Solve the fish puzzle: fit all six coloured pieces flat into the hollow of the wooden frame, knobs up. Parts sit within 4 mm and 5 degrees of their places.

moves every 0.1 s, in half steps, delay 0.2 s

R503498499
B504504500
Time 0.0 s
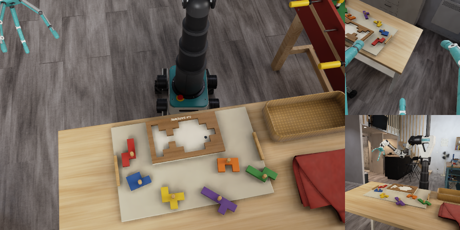C563 R385715426534557425406520473175t500404700i583548700m417548700e417713542

B513513500
B525524500
B532531499
B532532499
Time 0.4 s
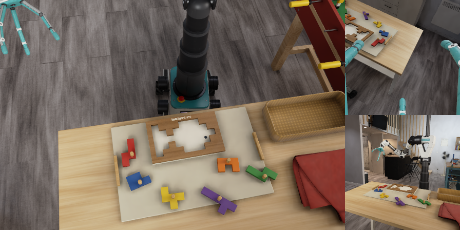C563 R387716422535556425406521473175t500404700i583548700m417548700e421713538

B525526500
B514513500
hold
hold
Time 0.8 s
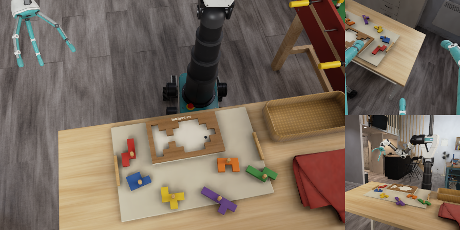C563 R403714411534557425406520473175t500404700i583548700m417548700e433713528

hold
hold
hold
hold
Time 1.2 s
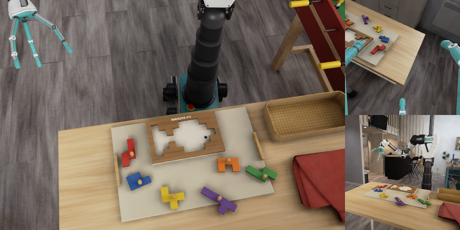C563 R397716411535557425406521473175t500404700i583548700m417548700e431712527

R512492502
hold
hold
hold
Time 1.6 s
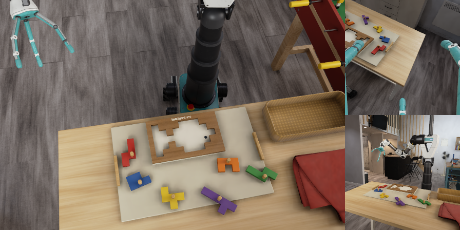C563 R400715412534557425406520473175t500404700i583548700m417548700e432713528

R512504489499500502500t500501500i499499500m501499500
R529508478499498504500t500507500i494497500m506497500
R553520457499498510500t500512500i490494500m510494500
R577528438497498514500t500511500i490495500m510495500
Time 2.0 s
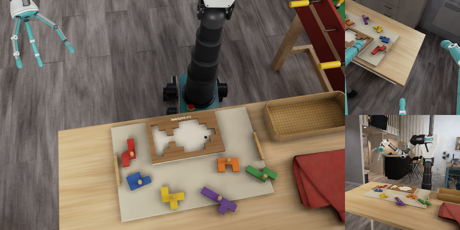C563 R401715410534557425406520473174t500406700i581547700m419547700e432713527

R600540418496496518500t500511500i491495500m509495500
R616546405495496520500t500511500i491495500m510494500
R626550398495494520500t500511500i491494500m509494500
R630552395495494520500t500511500i491494500m509494500
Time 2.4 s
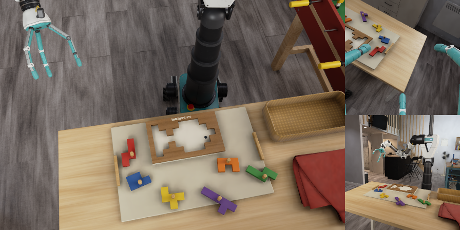C563 R413721400531559425405512471143t500423700i568539700m433539700e434716526

R632552393497492520500t500511500i491494500m510495500
R630552393497492520500t500511500i490495500m510495500
R630552393497492520500t500511500i490495500m510495500
R630554393497492520500t500511500i490495500m510494500
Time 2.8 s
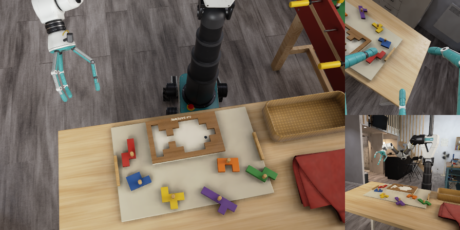C563 R432730383527561426406502467114t500438700i556532700m445532700e432719520

R632554393499492521500t500501500i499499500m501499500
R632556393502492520500t500508499i490494499m510494499
R631556395504490520500t500502500i498499500m502499500
R630558395505490521500t500504500i496498500m504498500
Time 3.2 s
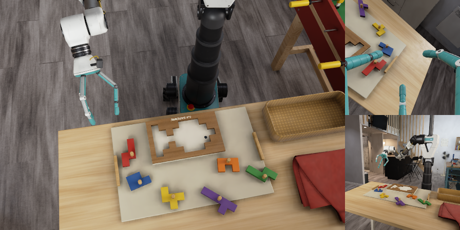C563 R451739366524564427407492463096t500446700i547527700m453527700e429721506

R627560396507488522500
R627560396512488521500t500501500i499499500
R624560397514486522500
R622560398518486521500
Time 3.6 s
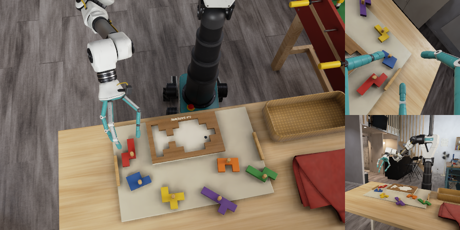C563 R470749350520569431411484458088t500450700i544525700m457525700e430726483

R618560403520484522500
R612558408524484523500
R606558414528484522500
R598556418533482522500
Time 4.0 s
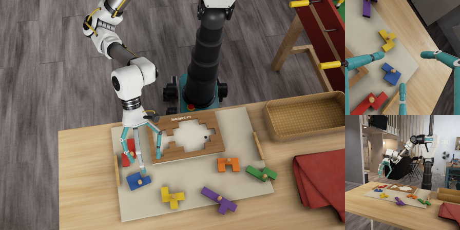C563 R487759334517578440417479449087t500450700i543525700m457525700e441731457

R587556424539482522500
R579554432543480523500
R565552440549480523500
R556550449552480522500
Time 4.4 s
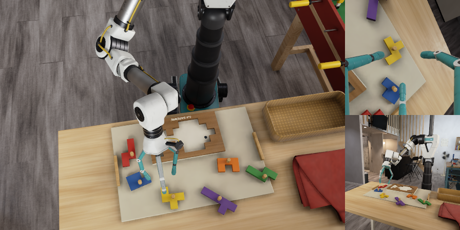C563 R501770323512590458424481437087t500450700i543525700m457525700e456729434

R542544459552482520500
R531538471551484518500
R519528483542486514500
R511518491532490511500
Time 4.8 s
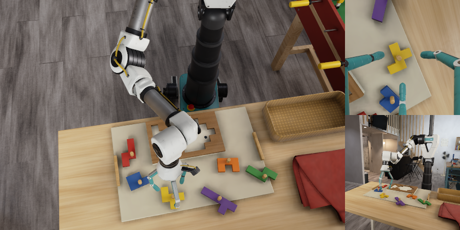C563 R508779317505599485433492426087t500450700i543525700m457525700e472719413

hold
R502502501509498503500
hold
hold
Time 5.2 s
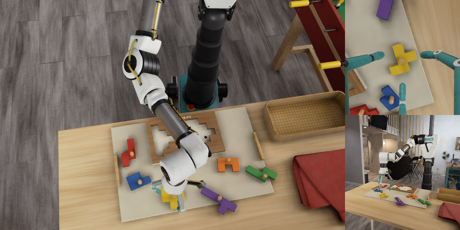C563 R509781317501600500436500423087t500450700i543525700m457525700e481712405

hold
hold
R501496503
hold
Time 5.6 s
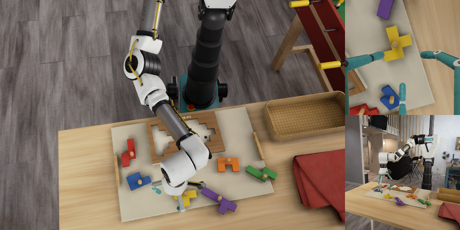C563 R508781317500600500436500423087t500450700i543525700m457525700e482712405

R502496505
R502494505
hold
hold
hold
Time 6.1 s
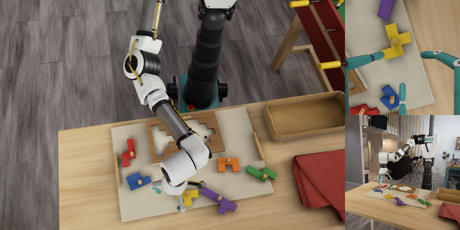C563 R509781317500600500436500423087t500450700i543525700m457525700e481712405

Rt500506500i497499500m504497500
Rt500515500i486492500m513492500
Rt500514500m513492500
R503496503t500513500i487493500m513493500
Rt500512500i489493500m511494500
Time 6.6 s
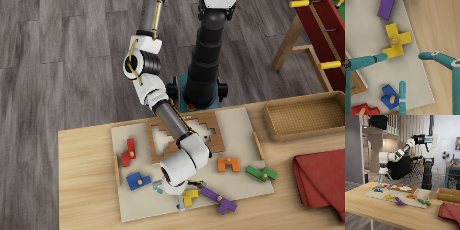C563 R508781317500600500436500423062t500463700i532519700m468519700e481712405

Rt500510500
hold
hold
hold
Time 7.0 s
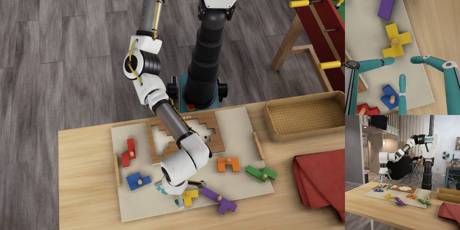C563 R509781317500600500436500423036t500476700i521512700m478513700e481712405

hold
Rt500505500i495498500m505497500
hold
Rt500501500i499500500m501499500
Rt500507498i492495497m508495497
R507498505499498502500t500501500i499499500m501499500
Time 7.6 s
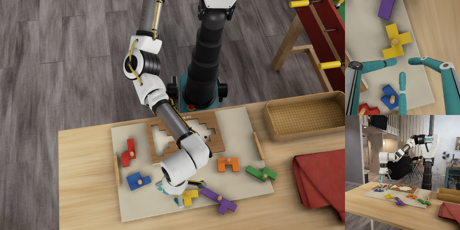C563 R509781317500600500436500423027t500480700i517510700m483510700e481712405

R521498507499492502500
R538502511499486502500
R560506516500478500500
R568520517500474500500
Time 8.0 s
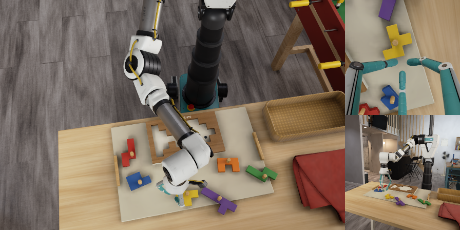C563 R511781317500600500439500421024t500481700i516509700m484509700e482713405

R564536516500476500500
R547546512500482500500
R529546508
R513536506
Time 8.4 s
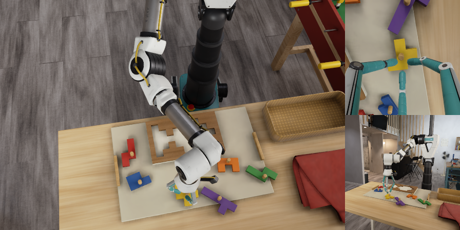C563 R520786319500600500449500414024t500481700i516509700m484509700e487714406

R505520504500498500500
R503508503
hold
hold
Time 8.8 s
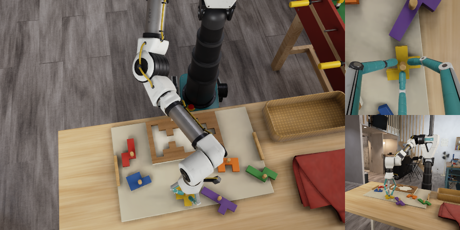C563 R521790320500600500451500413024t500481700i516509700m484509700e489715406

hold
Rt500503500i497499500m503499500
Rt500505500i495497500m505498500
Rt500505500m505497500
Rt500505500i496497500m504497500
Rt500505500i496497500m505497500
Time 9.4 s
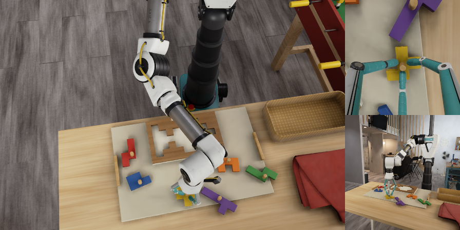C563 R522790320500600500451500413017t500485700i513507700m487508700e489715406

Rt500505500i495497500m505497500
Rt500504499i495497498m505497498
Rt500511495i486492493m514492493
Rt500518492i477487488m523487488
Rt500519492i476486488m525486488
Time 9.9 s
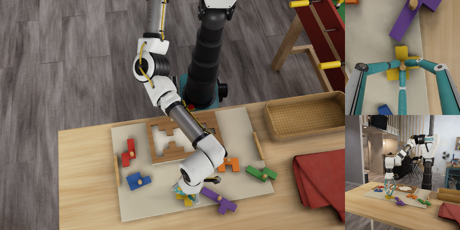C563 R522790320500600500451500413010t500489700i510506700m490506700e489715406

R503494503t500518493
R502484505500498500500
R503470510500494500500t500517493
R507452528500476500500
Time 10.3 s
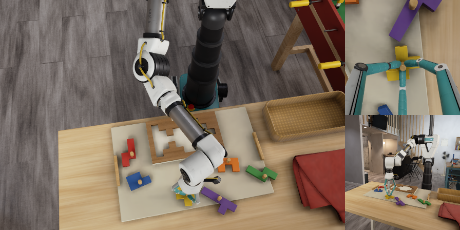C563 R522790320500600500451500413008t500490699i509505699m491506699e489715406

R513440553500454500500e446508515
R523444586500426500500e427516528
R528458614500402500500
R534476634502384501500
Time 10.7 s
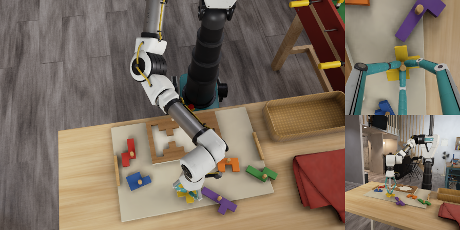C563 R523784324500600500463500407008t500491698i509505699m491506699e482717408

R537488644502374501500
R539496651502370501500
R539500651502368501500i476487488m524485488
R538508647502372501500
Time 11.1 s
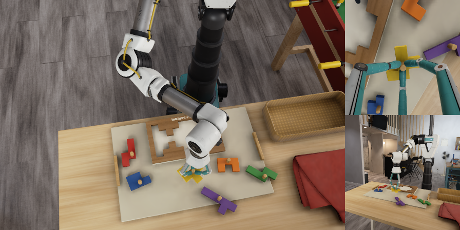C563 R528780343500600499522499402008t500491698i509505699m491506699e469721416

R535516637504380501500
R529520612504402501500
R524522584502426501500
R514516551502456501500
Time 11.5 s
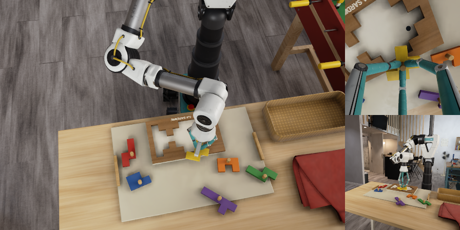C563 R533781365500600498578499437008t500490698i509505699m491506699e461722421

R509508529
hold
hold
R501498503
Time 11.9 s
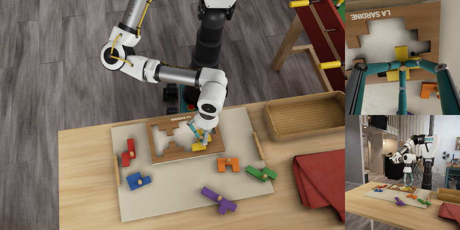C563 R535784373500600499591500459008t500490698i509505699m491506699e459722423

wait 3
R502498501
R503500499
hold
hold
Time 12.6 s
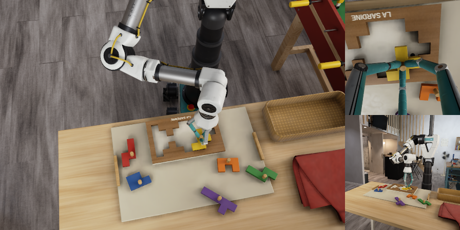C563 R535784373500600500591500459008t500490698i509505699m491506699e459722423

Rt500516494i476488489
hold
hold
R501498504499500497500
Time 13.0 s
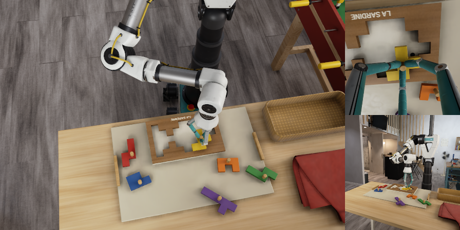C563 R536784373500600500591500459008t500490699i509505699m491506699e460722423

R497498508497502497500
R495500509496502494500
R495500507
R499504504
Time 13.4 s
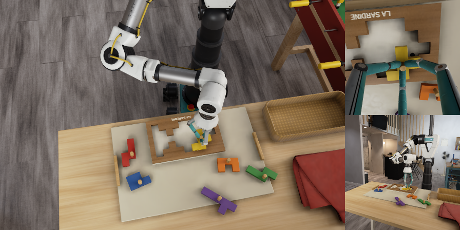C563 R535784373501600499591499459008t500490699i509505699m491505699e458722424

R501508503
R501512503
R501512503
R502512501
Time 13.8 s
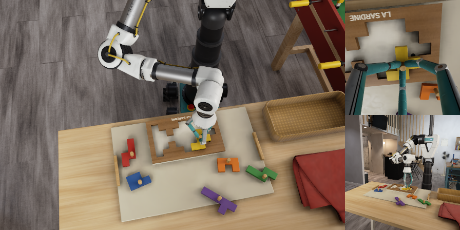C563 R535785374502600498591497458008t500490699i509505699m491505699e457723425

R504512499
R504510499
hold
Rm525486488
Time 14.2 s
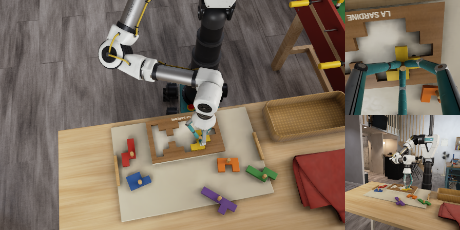C563 R535788374502600498591497458008t500490699i509505699m491505699e457723425

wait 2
R504498501t500508497i487494495m513493495
R504496501t500501500i499500500m500500501e495492496
R504494501t500499500i501500500m499500500
R501490503t500499500i501501500m499501500
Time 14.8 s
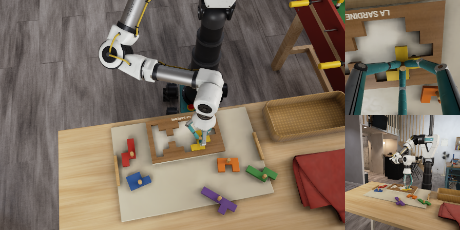C563 R535788373502600498591497458009t500489699i510505699m490506700e457723425

R501482503t500498499i501501499m499501499
R504470501t500498500i502501500m498501500
R518460491t500491500i507504500m493504499
R536458474499502502500t500491501i508504501m493504500
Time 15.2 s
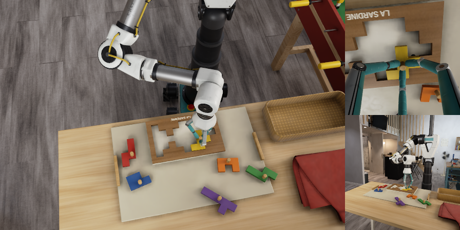C563 R535786373502600498591497458014t500487698i512507699m488507700e457722424

R568468450501506503500
R596480430503508503500
R616496415503510503500i501501500m499501500
R622506411503510503500
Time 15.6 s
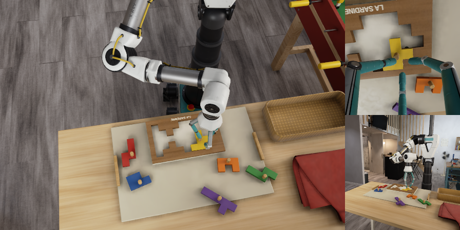C563 R543781367502600498590498456031t500478699i519511700m481511699e466721418

R606512425501508503500
R582514441499506502500
R550510466
hold
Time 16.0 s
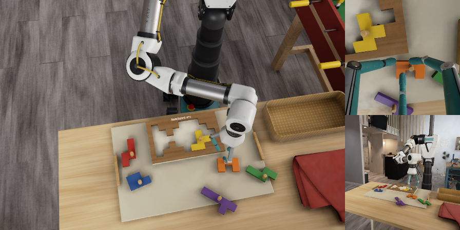C563 R559783355500600501588501452032t500478699i520511700m481511699e486718409

hold
hold
hold
hold
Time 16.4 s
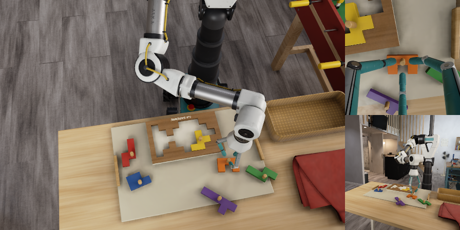C563 R562783352500600500587500451032t500478699i520511700m481511699e489718408

R502508501t500501500i498499500m501499500
R500518500t500506499i492495498m507496498
R500530500t500502500i498499500m502499500
R502534501t500504499i495497498m504497499
R501532503t500499501i502501501m499500501
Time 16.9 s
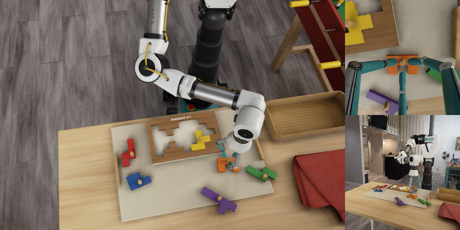C563 R562786352500600500587500451022t500482699i514508699m485509698e489718408

R503524503
R501514503500500500500m499501501
hold
hold
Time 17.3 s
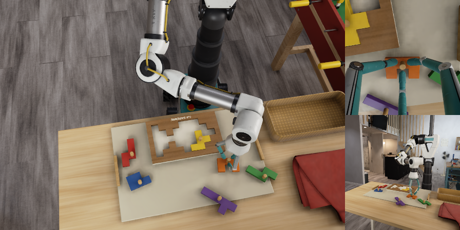C563 R562790352500600500587500451024t500481700i516509700m484509699e490720409

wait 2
Rt500506500i495497500m504497500
hold
Rt500506500i495497500m505497500
Rt500506500i495497500m505498500
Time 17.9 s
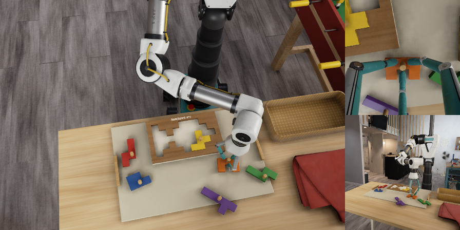C563 R562790352500600500587500451019t500484700i514508700m486508700e490720409

Rt500506500i495497500m505498500
Rt500502499i498499499m502499499
Rt500508496i489494495m510494495
Rt500515493i480489490m519489491
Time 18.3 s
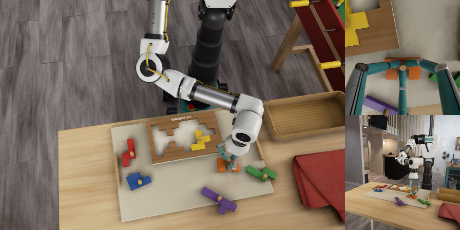C563 R562790352500600500587500451011t500489701i511506701m489506700e490720409

Rt500520492i475485488m524486488
hold
R501492503t500518493m524486489
R501478503
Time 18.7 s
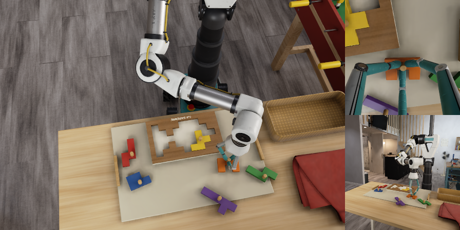C563 R562790352500600500587500451008t500491699i509506699m491505699e490720409

R487460508
R464438517500498500500
R430432531500494500500
R398436543500492500500
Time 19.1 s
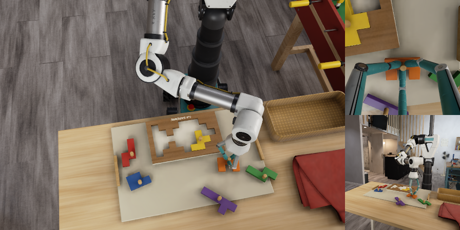C563 R561787353500600500587500451008t500491699i509506699m491505699e488719409

R372452553502490501500
R359470559502488501500e357490546
R351484563502488501500
R349494564501488503500
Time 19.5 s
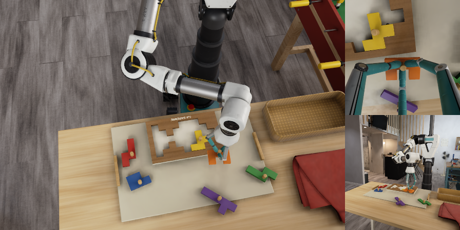C563 R546778359500600499589499455008t500491699i509506699m491505699e469718414

R351504563501488503500
R358518561502488501500
R377528555502488501500
R403532543
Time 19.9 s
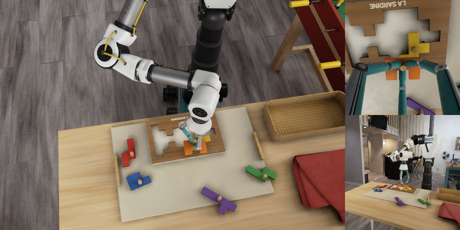C563 R523778368500600499592500461008t500491699i509506699m491505699e448716425

R436526531
R465516515
Ri475485488m524488489
hold
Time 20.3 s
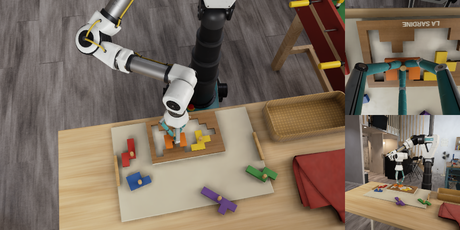C563 R508783375500600500594500465008t500491699i509506699m491505699e437714434

hold
hold
R501500503
R499500504499500497500
R497504503498500495500
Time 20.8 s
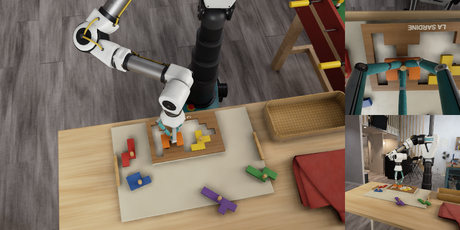C563 R506783375500600500594500465008t500491699i509506699m491506699e437714434

R497506503
R497508503
R501510503
R502510501
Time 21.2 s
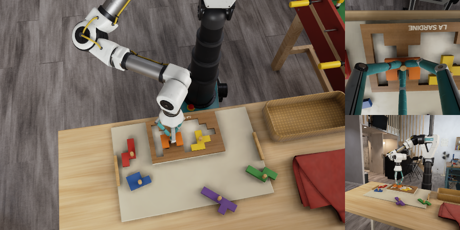C563 R506785375502600499594498465008t500491699i509506699m491506699e436714436

R502512501
R502512501
R501514503
R501512503
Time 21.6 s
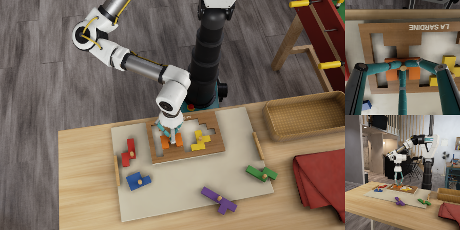C563 R506787375502600499594498465008t500491699i509506699m491506699e436714436

R501508503t500517494m524487489
hold
hold
R502500501t500512496i482489492m517491493
